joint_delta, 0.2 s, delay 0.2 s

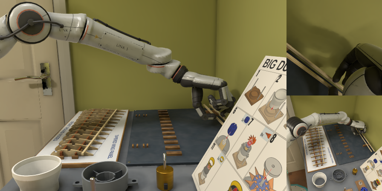R joints -19 53 58 -72 44 58, 920 171 29, 25 -22 -94, 93 -20 30, 2, tips 24 49 155, 25 84 157, 9 61 105, -14 57 94, -30 55 84. Torso joints 442. Base. Camera 535 -631 288, 15 97 -19, 99 -16 -3

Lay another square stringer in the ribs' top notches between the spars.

R501501512486484525499t500500500i500500500r500500500l501500500 B500500500
